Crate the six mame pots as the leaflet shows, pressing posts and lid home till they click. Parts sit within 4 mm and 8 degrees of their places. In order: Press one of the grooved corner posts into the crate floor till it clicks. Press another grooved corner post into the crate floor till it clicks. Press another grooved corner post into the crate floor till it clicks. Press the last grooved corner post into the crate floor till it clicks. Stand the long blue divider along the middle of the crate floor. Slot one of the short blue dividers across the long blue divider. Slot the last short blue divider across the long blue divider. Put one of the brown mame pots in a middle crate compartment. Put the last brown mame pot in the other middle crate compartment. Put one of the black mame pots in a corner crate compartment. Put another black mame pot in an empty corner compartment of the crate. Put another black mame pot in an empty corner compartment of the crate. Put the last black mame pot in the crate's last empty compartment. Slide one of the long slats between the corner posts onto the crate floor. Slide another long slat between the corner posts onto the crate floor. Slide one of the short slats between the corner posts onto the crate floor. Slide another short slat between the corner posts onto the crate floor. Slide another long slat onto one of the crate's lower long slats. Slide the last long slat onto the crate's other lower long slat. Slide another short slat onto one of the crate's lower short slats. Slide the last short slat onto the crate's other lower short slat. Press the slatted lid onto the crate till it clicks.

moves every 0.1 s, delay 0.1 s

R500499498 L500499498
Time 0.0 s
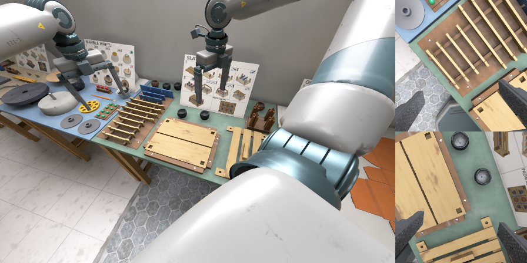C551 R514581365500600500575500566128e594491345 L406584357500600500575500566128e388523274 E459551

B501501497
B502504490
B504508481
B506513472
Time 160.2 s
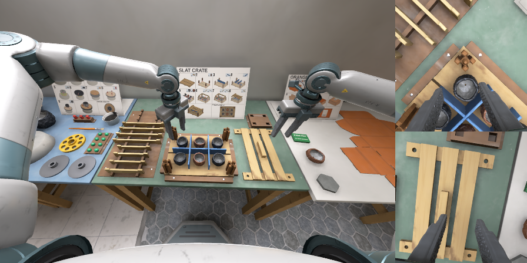C549 R592612342500600500600500497050e653548283 L474613347500600501562500578053e394526326 E500549

L446483506500477500500
L445492506499476500500
L445497506499476500500
L444503506500477500500e465505474
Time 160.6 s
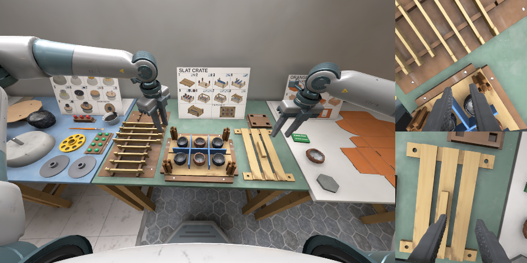C549 R592612342500600500600500497050e654548283 L458606350500600501541499591030e380523317 E500549

L444508506500477500500
L448517505500478500500
L454526505500481500500
L465531503500485501500
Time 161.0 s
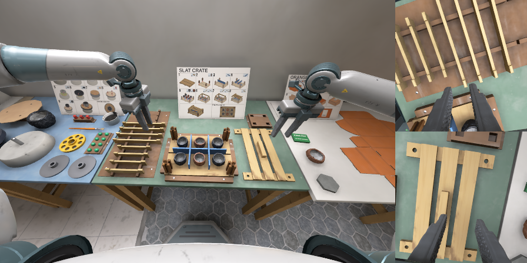C549 R592612342500600500600500497050e654548283 L440608352500600500516500599030e368526308 E500549

L478529502
L489522501
L495512500500498500500
L498505499
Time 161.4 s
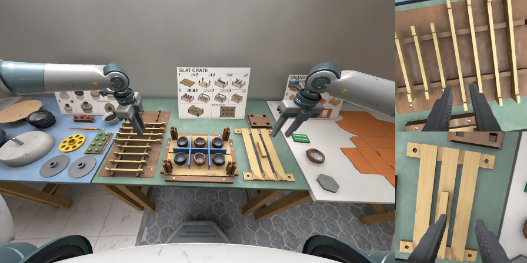C549 R592612342500600500600500497050e654548283 L431618353500600500503500600030e364531305 E500549

hold
hold
L500499499
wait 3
L501499499
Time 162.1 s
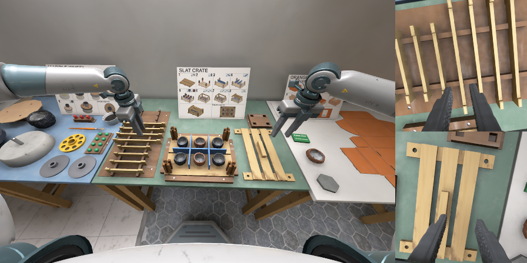C549 R592612342500600500600500497050e654548283 L431619353500600500502500600030e363532304 E500549

hold
hold
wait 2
L496507499
L491515499
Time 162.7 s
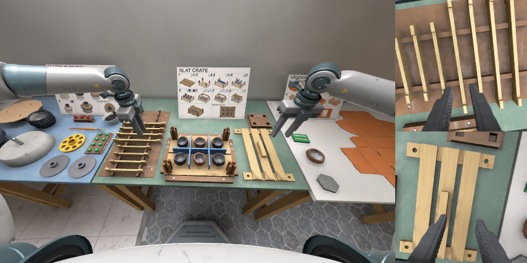C549 R592612342500600500600500497050e654548283 L431619353500600500502500600030e364532305 E500549

L486528499e496512498
L483536499
L485542499
L489541499
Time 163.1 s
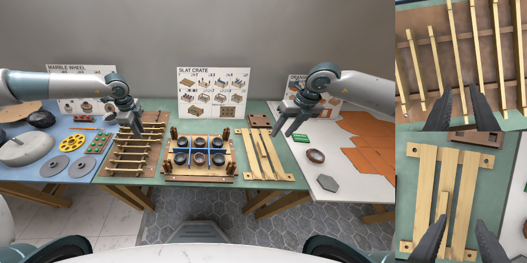C549 R592611342500600500600500497050e654548284 L428627353500600500502500600030e362535304 E500549

L494534499
L497526499
L499515499
L500507499
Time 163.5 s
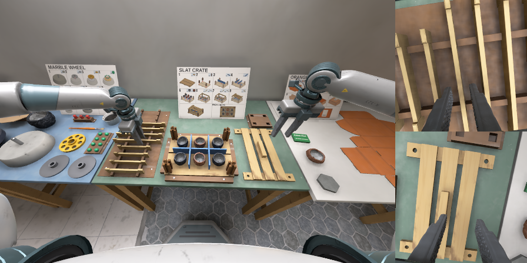C549 R592611342500600500600500497050e654548283 L425639353500600500502500600030e362542304 E500549

hold
hold
hold
L500499499501500500470
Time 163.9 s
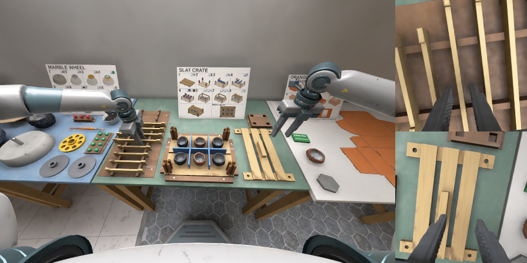C549 R592611342500600500600500497050e654548284 L425641353500600500502500600030e362543304 E500549

hold
hold
hold
hold
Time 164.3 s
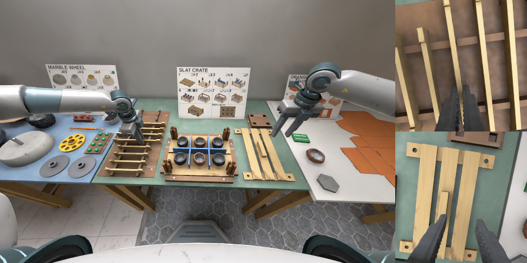C549 R592611342500600500600500497050e654548284 L425641353500600501502499600007e362543304 E500549

hold
L500488499
L500476499
L502459499e501478498
L504447499
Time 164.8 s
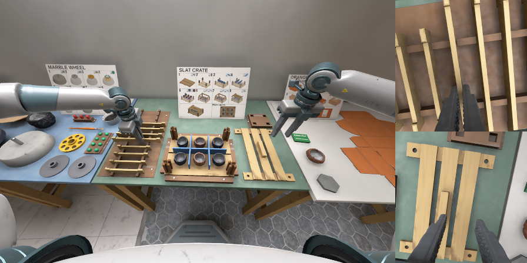C549 R592611342500600500600500497050e654548283 L425636353500600501502499600007e361541304 E500549

L511438500
L519436499
L530439500
L539444500
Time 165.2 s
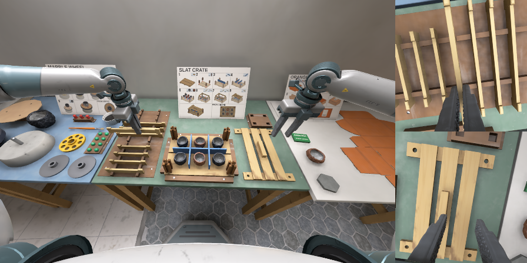C549 R592611342500600500600500497050e654548284 L429617353500600501502499600007e362532303 E500549

L549453501e535470525
L557461502
L562472502499500500500
L566479502
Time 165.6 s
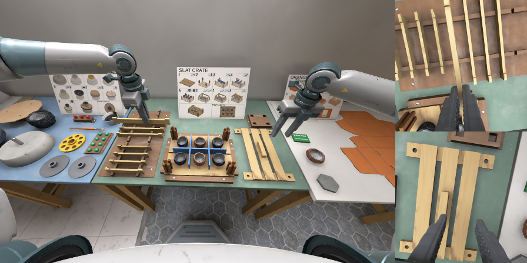C549 R592611342500600500600500497050e654548284 L445602354500600501502499600007e371523309 E500549

L568487502e554488533
L569493501e558490532
L570496501e559494530
L570498501e562496528
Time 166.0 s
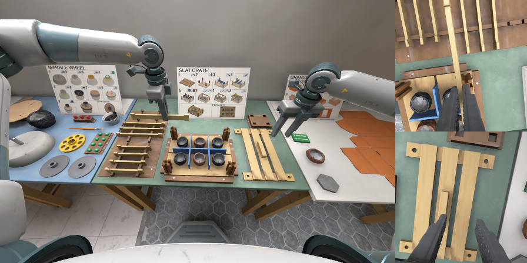C549 R592612342500600500600500497050e654548283 L467598355499600500502500600007e388518320 E500549

L570500502e562499525
L569501502e563501522
L568506502500501499500e563505520
L565513501
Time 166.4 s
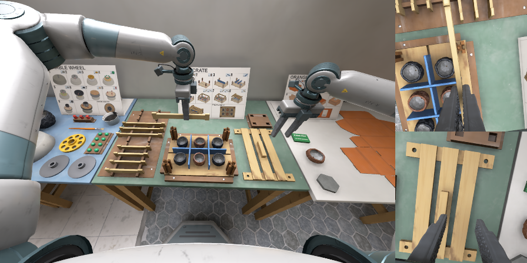C549 R592612342500600500600500497050e654548283 L490599356499600500502501600007e408516328 E500549

L553526501
L540536500
L522537500
L510531500
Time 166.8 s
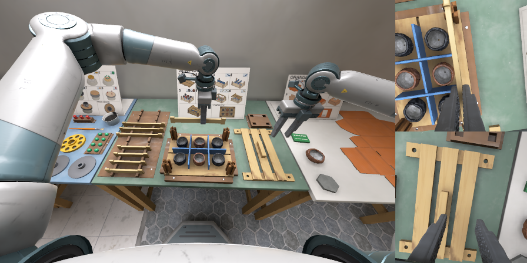C549 R592612342500600500600500497050e653548283 L507607357499600499503501600007e426521334 E500549

L502518499
L499509499
hold
hold
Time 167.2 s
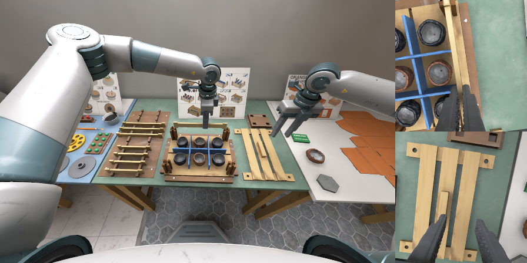C549 R592612342500600500600500497050e653548283 L509614357500600499503501600007e429526335 E500549

hold
L499499499
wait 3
L498499499
hold
hold
L498501498501500502500
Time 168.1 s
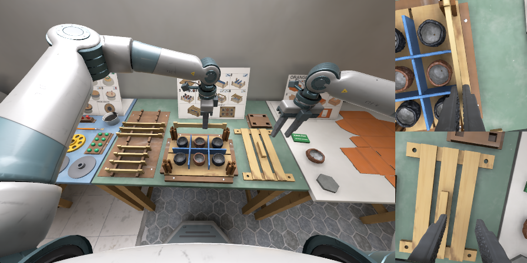C549 R592612342500600500600500497050e653548283 L508614357500600499503501600007e428526335 E500549

L498503498501500504500
L498505498501500504500
L499507498501500503500
L500506499
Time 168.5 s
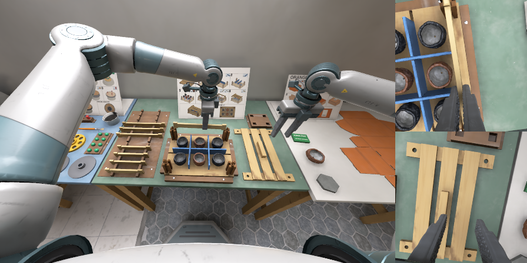C549 R592612342500600500600500497050e653548283 L508615357497600500503500600007e430526336 E500549

L501504499
L501502500500500499500
L501502499500500497500
L499503499500500496500
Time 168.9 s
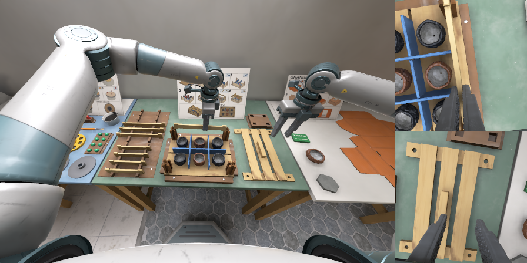C549 R592612342500600500600500497050e653548283 L509617357496600501503500600007e432527336 E500549

L498505499500500496500
L498508499
L498511499
L498516499
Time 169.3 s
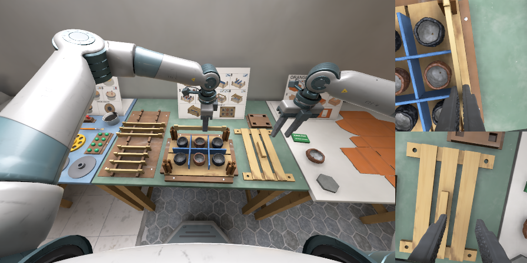C549 R592612342500600500600500497050e654548283 L508619357500600500503500600007e429528336 E500549

L498520499
L499524499
L499526499
L499526499e504514502
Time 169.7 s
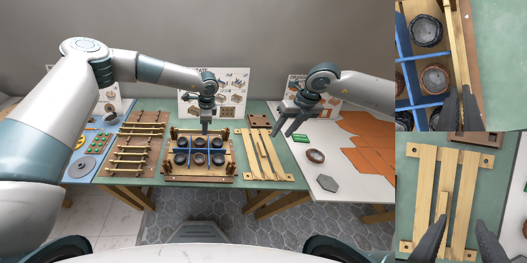C549 R592612342500600500600500497050e653548283 L508626357500600500503500600007e429532337 E500549

L499525498
L499520499
L499515499
L499510499
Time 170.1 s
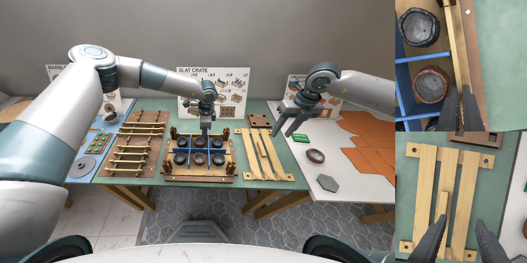C549 R592612342500600500600500497050e653548283 L508634357500600500503500600007e430536337 E500549

L499506499
L499503499
R499499499
hold
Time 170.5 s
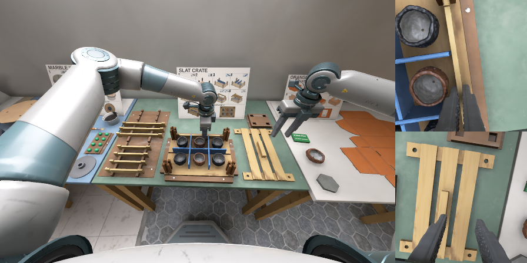C549 R592612342500600500600500497050e653548284 L508635357500600501503499600007e431538338 E500549

hold
L499499499
hold
hold
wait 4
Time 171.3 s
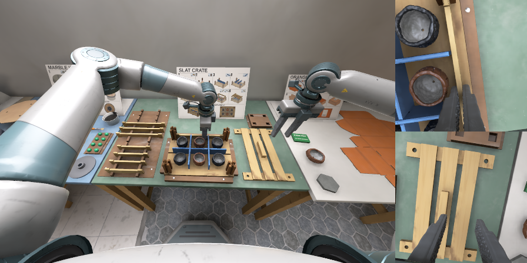C549 R592611342500600500600500497050e653548283 L508635357500600501503499600007e430538337 E500549

hold
L499499499500500500510
L499499499500500500506
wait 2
L499497499
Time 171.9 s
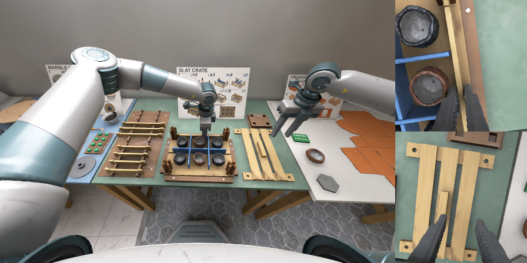C549 R592611342500600500600500497050e653548283 L508635357500600500503500600013e431538337 E500549

L499489499
L499477499
L497460499
L492447499
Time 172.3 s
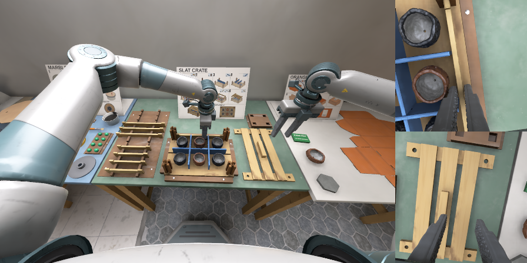C549 R592612342500600500600500497050e653548283 L508631357500600500503500600013e430536337 E500549

L479441501
L464446502500500500517
L448460503
L437475504e445485484
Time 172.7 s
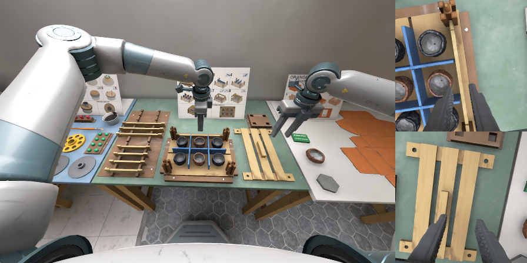C549 R592612342500600500600500497050e653548283 L501614358500600501503499600030e423526335 E500549

L431487505
L429494505
L428497505
L428499505
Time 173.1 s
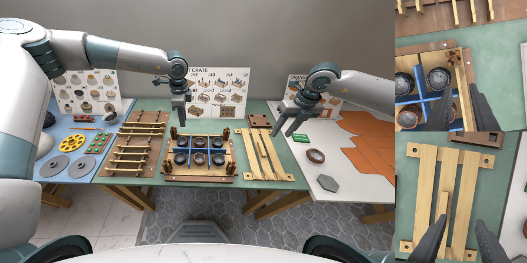C549 R592611342500600500600500497050e654548283 L479609360500600501503499600030e404522329 E500549

L427501505e447505475
L428503505e449506473
L428506505e452508472
L429509505e455512472
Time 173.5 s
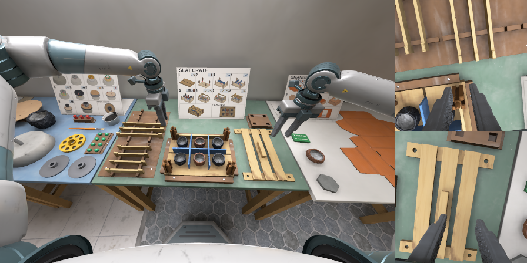C549 R592612342500600500600500497050e654548283 L456610361500600501503499600030e386524320 E500549

L434515504e460516474
L442520504e469515479
L459523502e480515487
L474521501
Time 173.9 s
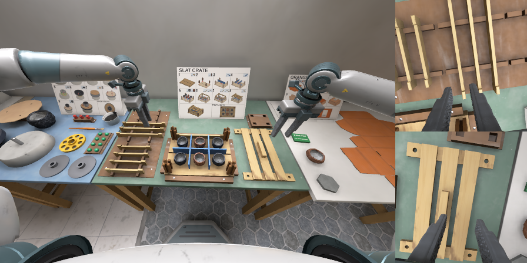C549 R592611342500600500600500497050e654548283 L436615363500600500503500600030e372528311 E500549

L488514500
hold
hold
L499500499500500500500
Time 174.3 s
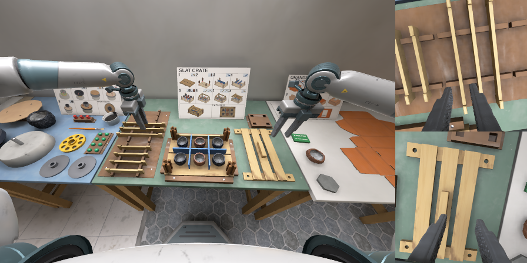C549 R592612342500600500600500497050e654548283 L431620363500600500503500600030e368531309 E500549

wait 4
L500499499
L501499499
hold
hold
hold
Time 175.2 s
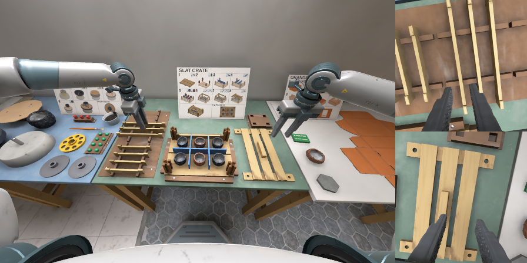C549 R592612342500600500600500497050e654548283 L431620364500600500503500600030e368531309 E500549

L499501499
L495507499
L491515499
L486526499
L483535499
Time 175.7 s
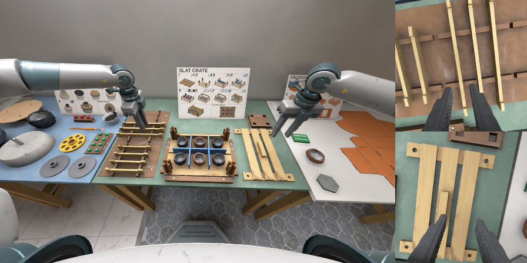C549 R592612342500600500600500497050e654548283 L430622364500600500503500600030e368533309 E500549

L485541499
L489540499500500500500
L495534499
L498525499e503511504
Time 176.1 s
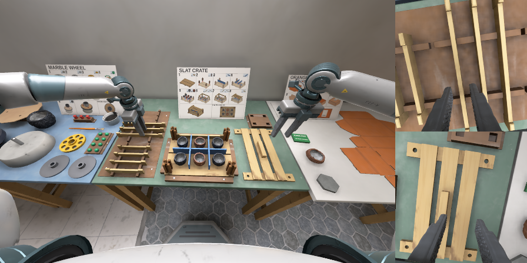C549 R592612342500600500600500497050e654548283 L426634364500600500503500600030e367539309 E500549

L499514499
hold
L500502499
L500500499
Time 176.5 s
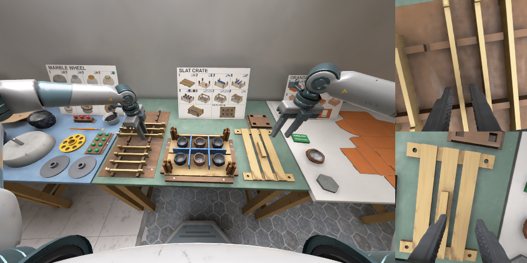C549 R592612342500600500600500497050e654549283 L425641364500600500503500600030e367542309 E500549

L500499499500500500470
L500499499
hold
hold
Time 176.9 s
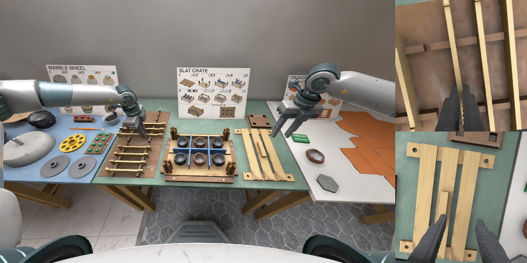C549 R592612342500600500600500497050e654549283 L425641364500600500503500600007e367542309 E500549

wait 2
Re500505502 L500487499
L500474499
L501456498
L504444496
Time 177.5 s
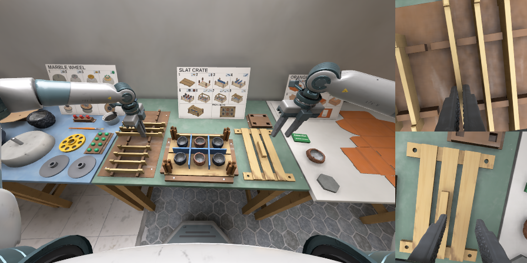C549 R592611342500600500600500497050e654548283 L425637363500600500503500600007e367540309 E500549

L510436492
L517434488e504467497
L526437482e508467500
L535442477e512468503
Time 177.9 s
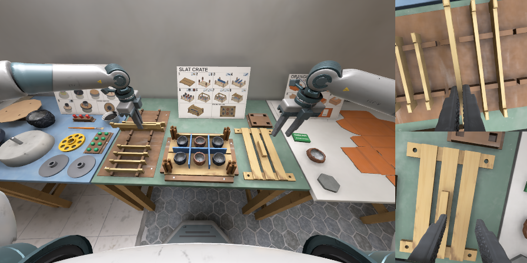C549 R592610342500600500600500497050e654548283 L428618362500600500503500600007e366531306 E500549

L543451471e517470507
L549459467e522472511
L553469464e526475514
L556477462e530478517
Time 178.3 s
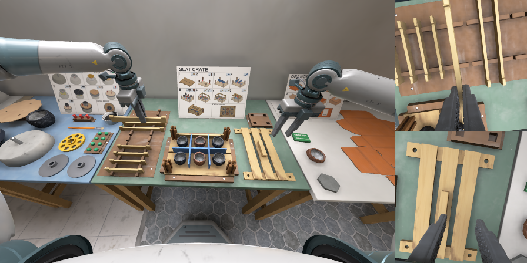C549 R592610342500600500600500497050e654548284 L441601354500600500503500600007e370521308 E500549

L558484461e535481520
L560489460e539483522
L560494460e543485523
L561497460500500499500e547486523
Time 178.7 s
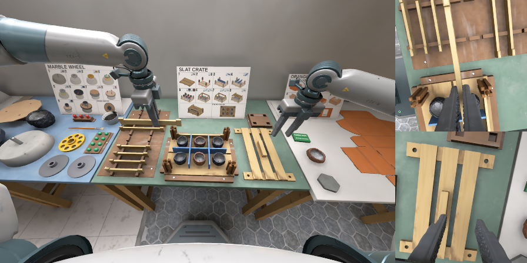C549 R592610342500600500600500497050e654548284 L460595342499600500503500600007e381514314 E500549

L560499459e552487523
L560500459e555487522
L560501459e559488521
L560503460e563490519
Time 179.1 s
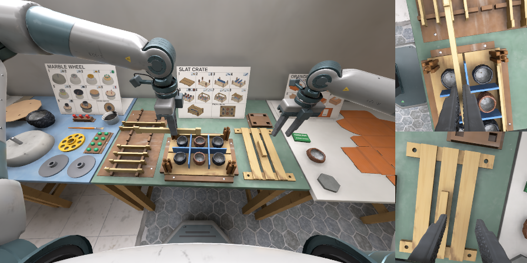C549 R592610342500600500600500497050e654548284 L480594329500600501503499600007e397508321 E500549

L558510460e565495518
L555519463e565502517
L544533469e557513517
L532542477
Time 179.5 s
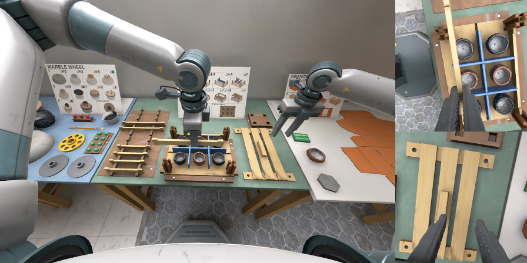C549 R592611342500600500600500497050e653548284 L499597317500600500503500600007e418505327 E500549

L517541486
L507534493
L502521497
hold
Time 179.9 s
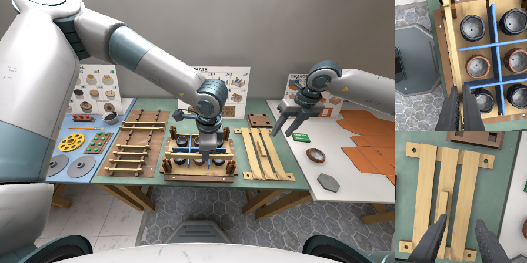C549 R592611342500600500600500497050e653548284 L507610311500600500503500600007e430512332 E500549

hold
hold
hold
hold
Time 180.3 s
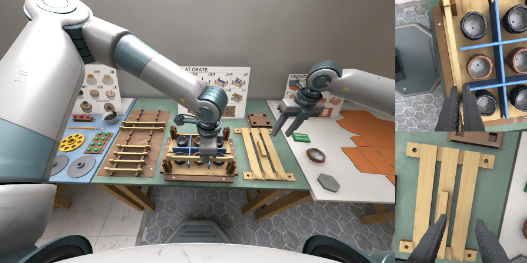C549 R592610342500600500600500497050e653548284 L507613311500600500503500600007e431514333 E500549

hold
hold
L498499499
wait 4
L498501499500500502500
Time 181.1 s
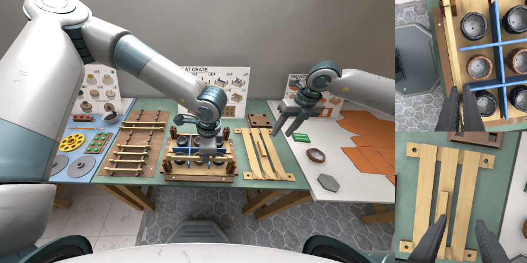C549 R592610342500600500600500497050e653548284 L507613311500600500503500600007e431514332 E500549

L498503498500500503500
L498506498500500504500
L499508498
L500506499
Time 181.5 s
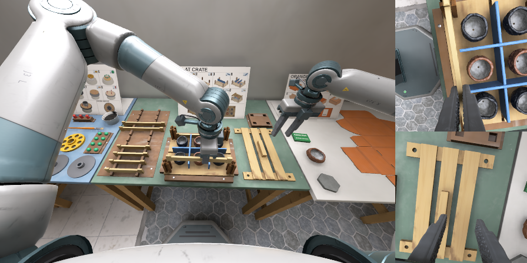C549 R592610342500600500600500497050e653548284 L507614311497600500503500600007e433514333 E500549

L501504499
L501502500500500499500
L500502500500500497500
L499503500500500496500
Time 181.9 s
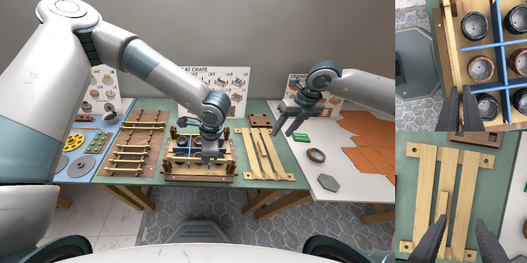C549 R592610342500600500600500497050e653548284 L507616311497600500503500600007e435515333 E500549

L499505499
L498508499500499497500
L498513499
L498517499
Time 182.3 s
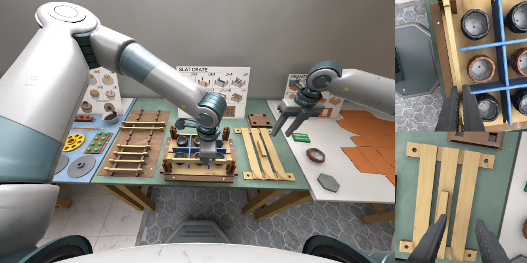C549 R592610342500600500600500497050e653548284 L507618311500600500502500600007e432517334 E500549

L498521499501500500500e506513504
L499524499e508514504
L499526499
L499526499500500500500
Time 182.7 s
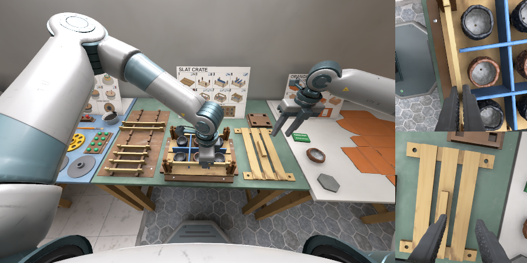C549 R592610342500600500600500497050e653548284 L507625311501600500502500600007e433521335 E500549

L499524499
L499520499
L499515499
L499510499
